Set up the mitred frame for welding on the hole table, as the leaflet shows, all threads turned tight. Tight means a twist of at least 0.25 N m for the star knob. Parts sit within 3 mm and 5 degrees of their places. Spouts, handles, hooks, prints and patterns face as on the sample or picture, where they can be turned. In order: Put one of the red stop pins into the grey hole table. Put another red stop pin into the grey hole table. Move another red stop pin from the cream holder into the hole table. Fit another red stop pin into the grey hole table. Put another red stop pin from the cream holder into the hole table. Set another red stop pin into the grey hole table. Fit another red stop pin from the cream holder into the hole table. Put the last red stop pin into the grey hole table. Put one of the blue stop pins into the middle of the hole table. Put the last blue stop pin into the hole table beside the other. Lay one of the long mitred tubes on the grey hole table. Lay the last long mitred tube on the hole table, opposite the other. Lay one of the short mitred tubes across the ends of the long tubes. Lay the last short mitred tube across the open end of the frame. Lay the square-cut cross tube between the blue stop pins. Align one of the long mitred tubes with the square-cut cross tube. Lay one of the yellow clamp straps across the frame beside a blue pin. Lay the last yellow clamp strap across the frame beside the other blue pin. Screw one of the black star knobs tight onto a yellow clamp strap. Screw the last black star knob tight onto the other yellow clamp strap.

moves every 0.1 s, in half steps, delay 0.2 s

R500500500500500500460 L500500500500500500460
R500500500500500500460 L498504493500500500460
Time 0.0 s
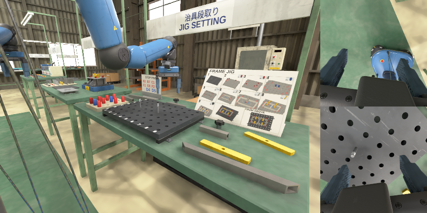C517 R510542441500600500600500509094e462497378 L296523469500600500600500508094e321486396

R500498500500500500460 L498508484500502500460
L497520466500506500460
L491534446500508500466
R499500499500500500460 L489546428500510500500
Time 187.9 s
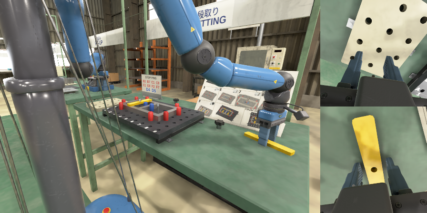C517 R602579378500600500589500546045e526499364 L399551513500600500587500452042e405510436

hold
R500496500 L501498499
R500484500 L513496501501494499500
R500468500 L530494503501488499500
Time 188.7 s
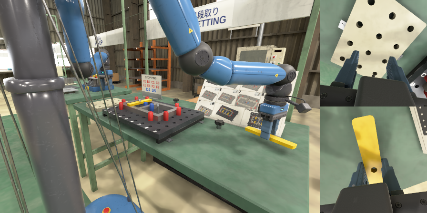C517 R602570379500600500589500546030e524500364 L408549514502600501593499463054e406510436

R429420543500524500500 L616480511503456491500
R410444555500530500500 L618480510503456491500
R398470561500534503500 L619480511503454491500
R394486562500534503500 L619480511501454493500
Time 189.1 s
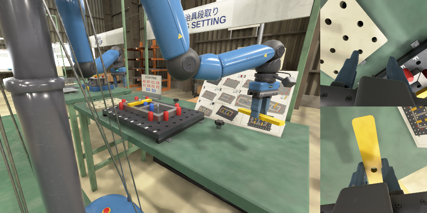C517 R590552385501600500594499533030e515504365 L433545517505600505600495495054e408510439

R394494562501534501500 L618478510500454494500
R393498564500536500500 L618478510501454496500
R393500564500536500500 L618478510500454497500
R393500564501536501500 L618480510497454497500
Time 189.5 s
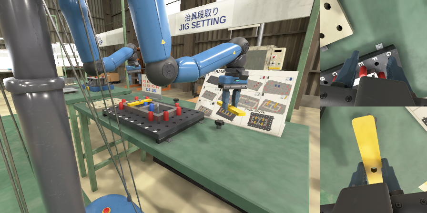C517 R568549399500600500600500507030e500509364 L459541519507599508595491529054e415509448

R393498564501536501500 L618478510497454497500
R393498564501536501500 L616478511496456499500
R393498564501536501500 L615478510496456499500
R393498564501536501500 L616478508496454499500
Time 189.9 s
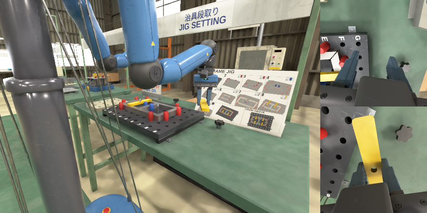C517 R545550413500600499598499480030e489510361 L485537521504600509579491560054e429503458

R393498564501536501500 L616478508494454500500
R393500561501536501500 L615478507493456502500
R394500562501536501500 L606480507493460502500
R397502562501534501500 L594482506493464499500
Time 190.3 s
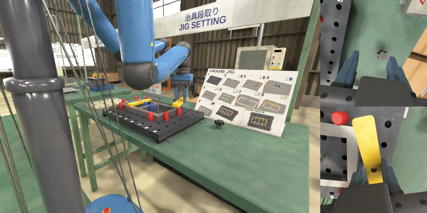C517 R522550427500600500589500454030e484510359 L511532523501600505555495584054e448491468

R411506553501528501500 L567486505496474499500
R428508542501522501500 L538490503497484500500
R453512527501516501500 L516496501499492499500
R475514512 L504498501
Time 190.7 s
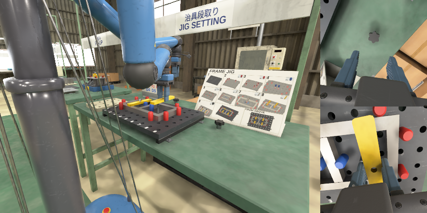C517 R502551438500600500576500435030e485510362 L529529524499600501534500594054e464474475

R490508505499502501500
hold
R500498500
hold
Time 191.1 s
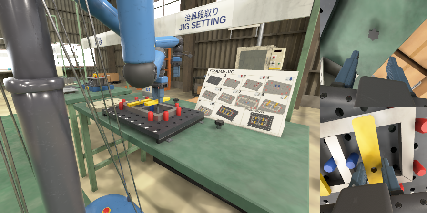C517 R497554441499600500572500431030e484510364 L530529524500600500532500595054e466471476

hold
R497498500501500499500
R499502499
R499506499 L499498499
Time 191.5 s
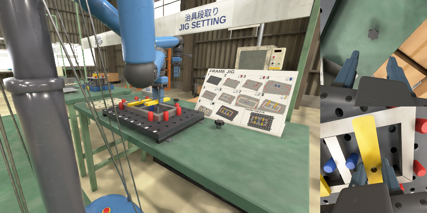C517 R497554441499600500572500431030e484510364 L530529524500600500532500595054e466471476

R500508500
R500512500
R500518500
R499520499
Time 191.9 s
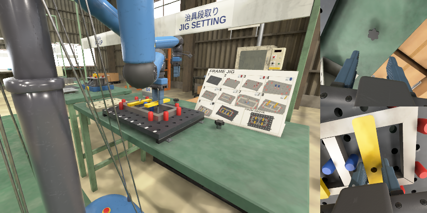C517 R497556441500600500572500431030e484510363 L530529524500600500532500595054e466471476

R499520499
R499518499
R500524497
hold
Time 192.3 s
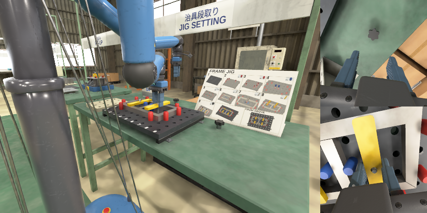C517 R497559441500600500572500431030e484510363 L530529524500600501532500595054e466471476

hold
hold
hold
R499510499
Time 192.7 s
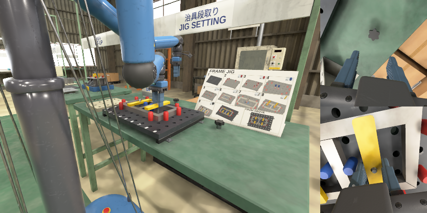C517 R497559441500600501572500431030e484510363 L530529523500600501532500595054e466471476

R499498499
R497494497500500500500
hold
R498498496
R500504497
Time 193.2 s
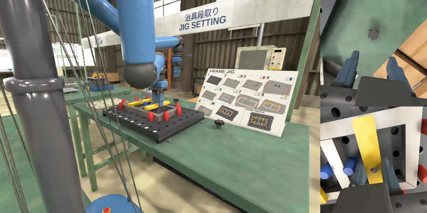C517 R497559441500600500572500431030e484510363 L530529524500600500532500595054e466471476

R499510499
R500510500
R500510500
R500506500
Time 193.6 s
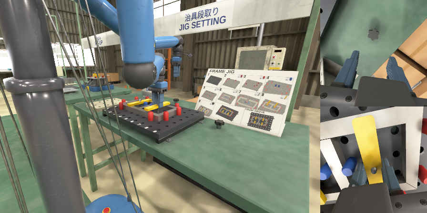C517 R496561441500600501572500431030e484510362 L530529524500600500532500595054e466471476

R499502499
hold
hold
hold
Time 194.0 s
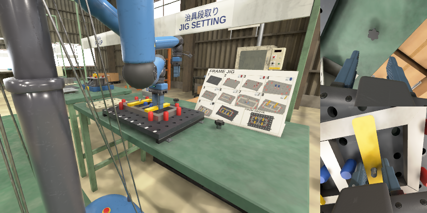C517 R497562441500600500572500431030e484510362 L530529524500600500532500595054e466471476

R500496500500500500500
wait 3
R500500500500500500516
hold
hold
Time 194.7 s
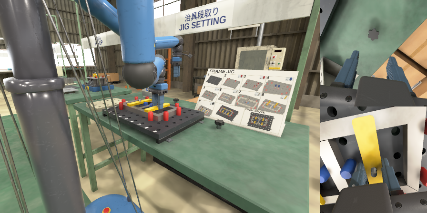C517 R497562441500600500572500431030e484510362 L530529524500600500532500595054e466471476

hold
hold
hold
R499498499
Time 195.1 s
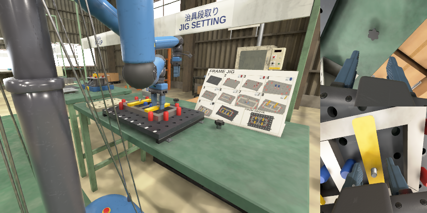C517 R497562441500600500572500431046e484510362 L530529524500600500532500595054e466471476

R499488499501500499500
R499476499
R504460493500502500500
R512448487
R536450462501506499500
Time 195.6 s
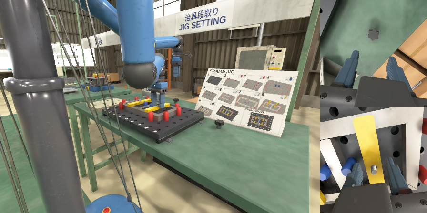C517 R496560441500600501572500431046e484510362 L530529524500600500532500595054e466471476

R559458435503510497500
R577470416503512494500
R584478409503514494500
R585482404503514494500
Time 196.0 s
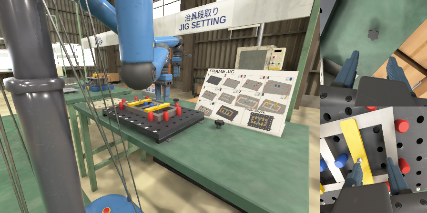C517 R504549433501600502569501427046e483510357 L530529524500600500532500595054e466471476

R585484404501514493500
R587486406500514494500
R588486407501514496500
R588486407503516494500
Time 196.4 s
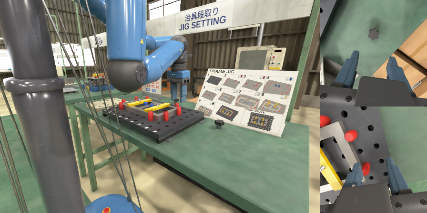C517 R522545413505600504561500421046e477510347 L530529524500600500532500595054e466471476

R587488406501516493500
R587486403501514493500
R588486404501514493500
R588486404501514493500
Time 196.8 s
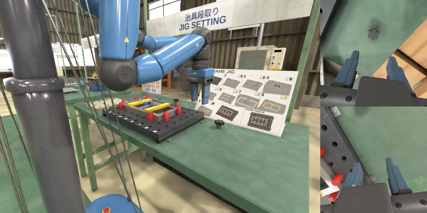C517 R541542393508599506552501414046e472510350 L530529524500600500532500595054e466471476

R587486406500514494500
R582486410500514494500
R577488419501512496500
R559490438501510496500
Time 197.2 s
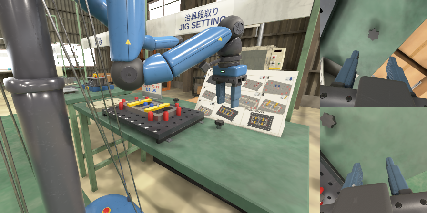C517 R560538372513599507543501410046e479510356 L530529524500600500532500595054e466471476

R537492458
R518496478499504499500
hold
hold
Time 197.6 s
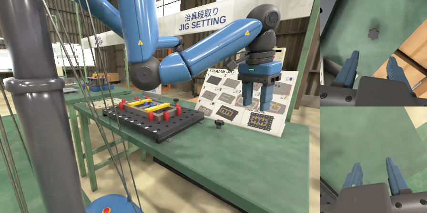C517 R573536358516598507536501407046e490510356 L530529524500600500532500595054e466471476

hold
hold
R501504499 L500504500
R501516499e500516500 L500516500e500514500
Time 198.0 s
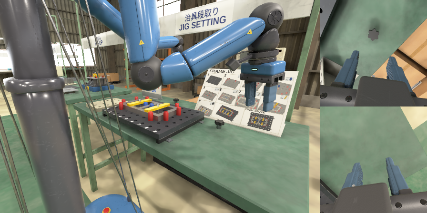C517 R573536358516598507535500406046e491510356 L530529524500600500532500595054e466471476

R500528500e500532500 L500528500e500532500
R499540501e497542500 L500540500e500540500
R500548500e494542500 L500548500e500540500
R500548500e494540500 L500548500e500540500
